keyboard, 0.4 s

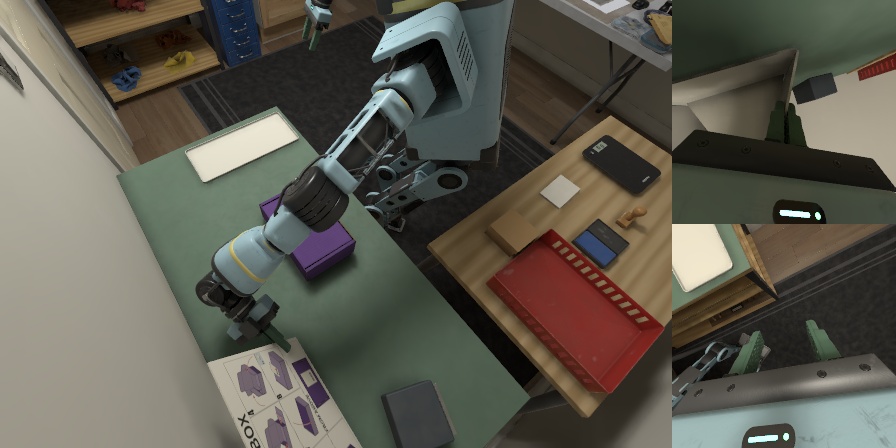R -67 678 1111, -32 94 -13, -40 0 92, 60. L -89 789 108, 70 44 -56, 71 -50 49, 3. Base. Camera 857, 4 87 48, 100 -4 0

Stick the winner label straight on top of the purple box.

L> a2 w5
